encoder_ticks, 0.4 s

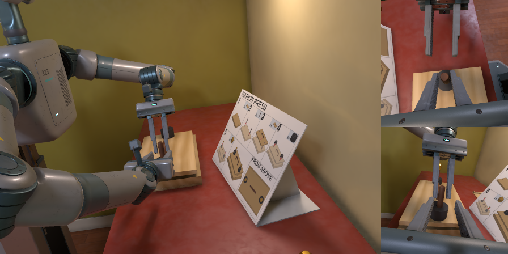R joints 75 65 -116 124 15 22 39, 433 -109 150, 12 97 -21, 99 -12 0, 49. L joints 67 28 -78 130 69 -74 11, 432 -46 142, 3 -50 -87, -100 -5 0, 28. Torso joints 751. Base. Camera 557 -965 565, -2 93 -36, 99 -3 -14
2897,2791,727,3457,2219,2293,2490,49,2810,2369,1162,3526,2834,1207,2169,28,751,0,0,2048

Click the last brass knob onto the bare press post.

2888,2809,746,3465,2237,2272,2485,49,2808,2379,1165,3532,2835,1212,2164,45,751,0,0,2048
